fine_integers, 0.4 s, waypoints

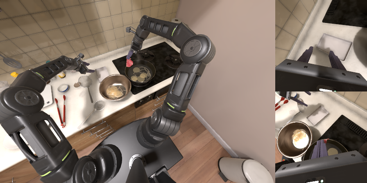R 589 -273 229, 28 39 -88, 82 -58 0, 0. L 744 21 128, 50 -40 -77, -87 -20 -46, 60. Camera 33 -35 709, 45 -26 -86, -50 -87 0
58910,-27251,22933,-25264,-13137,-6403,26,74365,2129,12768,-21616,19629,-10529,6040

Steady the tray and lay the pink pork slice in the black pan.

54873,-33024,13713,-25905,-12234,-6491,281,74323,2115,12737,-21613,19623,-10530,6040
